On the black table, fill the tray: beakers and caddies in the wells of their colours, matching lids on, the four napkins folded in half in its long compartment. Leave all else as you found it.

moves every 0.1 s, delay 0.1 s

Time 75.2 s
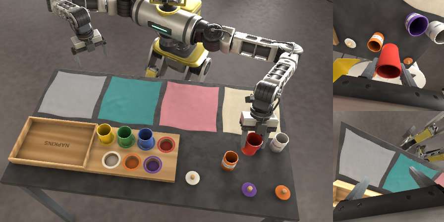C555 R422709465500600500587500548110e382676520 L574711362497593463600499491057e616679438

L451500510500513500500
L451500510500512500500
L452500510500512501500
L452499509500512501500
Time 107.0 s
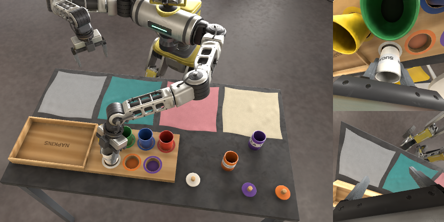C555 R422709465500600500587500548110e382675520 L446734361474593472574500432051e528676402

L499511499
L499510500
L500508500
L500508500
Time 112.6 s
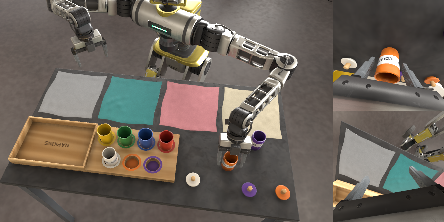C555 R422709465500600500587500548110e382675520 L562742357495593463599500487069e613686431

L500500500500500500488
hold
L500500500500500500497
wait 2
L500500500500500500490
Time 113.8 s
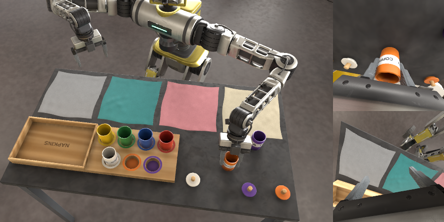C555 R422709465500600500587500548110e382675520 L562741357495593463599500487051e613686431

L486473498500502500500
L474480497501505500500
L464489496501508500500
L459496496500509499500
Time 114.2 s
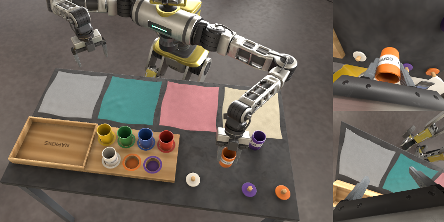C555 R422709465500600500587500548110e382675520 L556731356493593463599501483051e610684428

L458499496499509500500
L458500496500508501500
L459500496500508500500
L458499496500509500500e476490480
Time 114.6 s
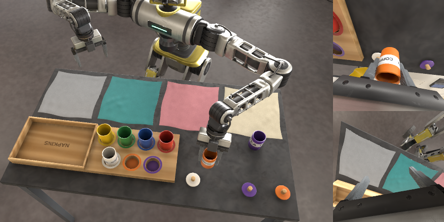C555 R422709465500600500587500548110e382675520 L538730355489593464596500471051e601680418

L458500496500509500500e473489480
L459499496500509500500
L458500498500508500500
L456500500500508500500
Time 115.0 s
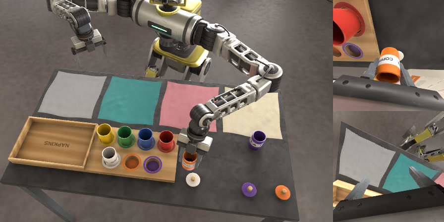C555 R422709465500600500587500548110e382675520 L517730353484593467590500457051e586676407

L453499502500508501500
L452498504500508501500
L452498505499508500500e465495488
L452499505499508500500e464494490
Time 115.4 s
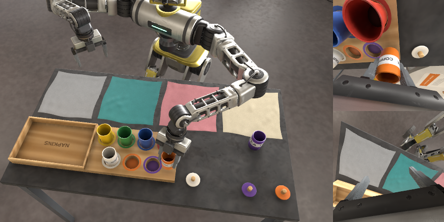C555 R422709465500600500587500548110e382675520 L497729354480593469584500447051e571675401

L452498505500508500500e463496492
L453498505500507501500e461498493
L456499505500507501500
L464503505500506500500
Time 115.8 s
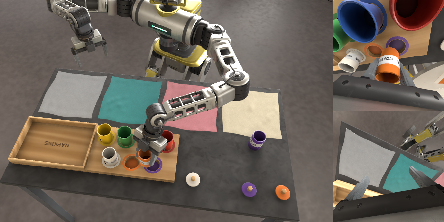C555 R422709465500600500587500548110e382675520 L479729357477593471579500438051e558673399

L473508504500505500500
L484511502
L493510500
L498507500
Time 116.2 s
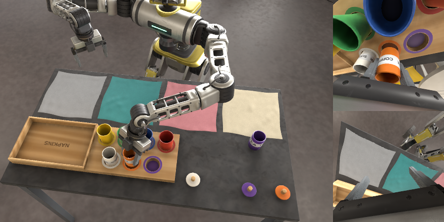C555 R422709465500600500587500548110e382675520 L467732358475593473574500433051e548675398

L500502500
hold
hold
L500504501500501500500
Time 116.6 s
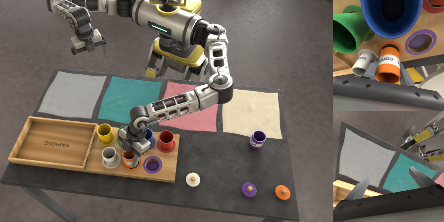C555 R422709465500600500587500548110e382675520 L466734358475593473574500433051e547676398

L501508502
L501510502
L500510500499500500500
L500509500
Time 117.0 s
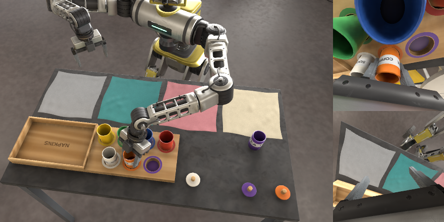C555 R422709465500600500587500548110e382675520 L466737359475593473574500432051e548678398

L500507500
L500504500
L500502500
hold
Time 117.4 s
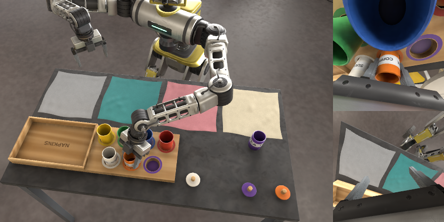C555 R422709465500600500587500548110e382675520 L466739359475593472574500432051e548679398

hold
L500500500500500500516
hold
hold
hold
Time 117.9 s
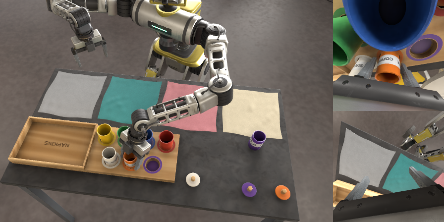C555 R422709465500600500587500548110e382675520 L466740359475593472574500432067e548679398

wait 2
L501493501
L502485502e503490501
L504475504e504485501
L506469505
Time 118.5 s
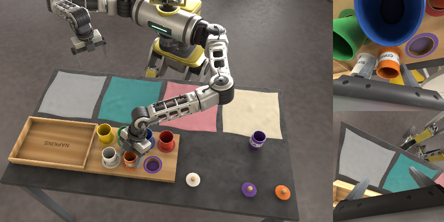C555 R422709465500600500587500548110e382675520 L467735359475593472573500432067e548677398

L513466506500499500500
L523469509501497500500
L535480510501494500500
L543492509500492500500
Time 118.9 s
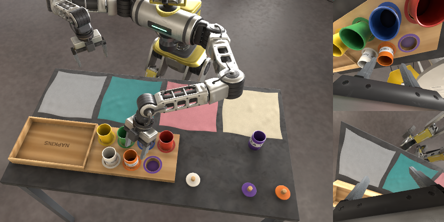C555 R422709465500600500587500548110e382675520 L475722363475593472576500435067e555671399

L546499509500491499500e540498509
L546500509501491499503e541499512
L546500509501492500500e540502514
L547501509500492500500
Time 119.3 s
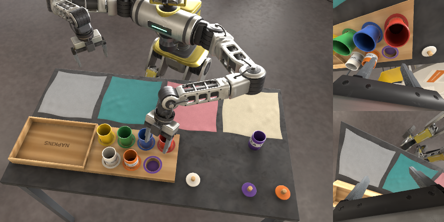C555 R422709465500600500587500548110e382675520 L494721366479593469584500445070e573670402

L547500510500491500500
L546500510501491499500
L546500509501492499500
L546500509500492500503
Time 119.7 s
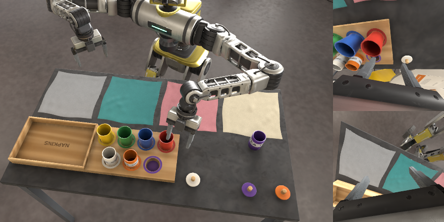C555 R422709465500600500587500548110e382676520 L515721370483593466590500456070e590673410

L547500510500491500500
L547500510500491499500
L546500509500492499500
L546500509501492500500
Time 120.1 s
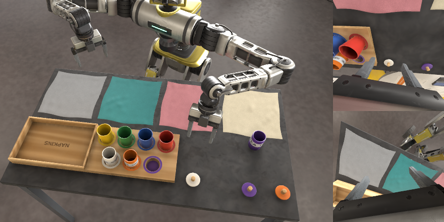C555 R422709465500600500587500548110e382676520 L538721375488593464595500469073e608682425

L546500509501491500500
L546500510500491499500
L546500510500491499500
L547500509500492500503e514520535
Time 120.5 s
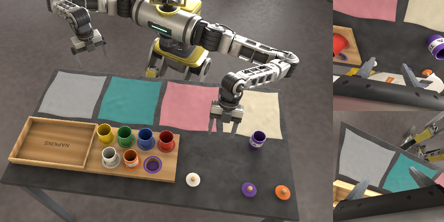C555 R422709465500600500587500548110e382676520 L558721379493593463598500482073e617689440

L547500509500492500500e511521534
L546500510500491500500e508519532
L546500510501491499500e507516531
L545501509500492499500e504514529
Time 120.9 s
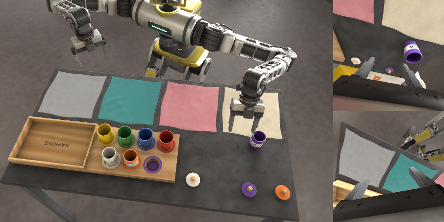C555 R422709465500600500587500548110e382676520 L578721383498593463600500494076e622697454

L540505507500492499500e502511524
L532509504500493500500
L521516499500496500500
L511521495
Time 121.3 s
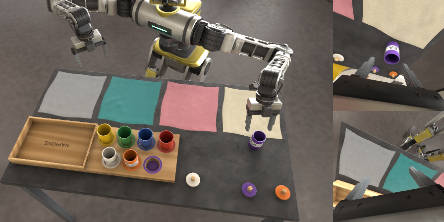C555 R422709465500600500587500548110e382675520 L591723385501593463600500503076e622701462

L505525493
L502525492
L500525492e499502498
L500523492e499503498
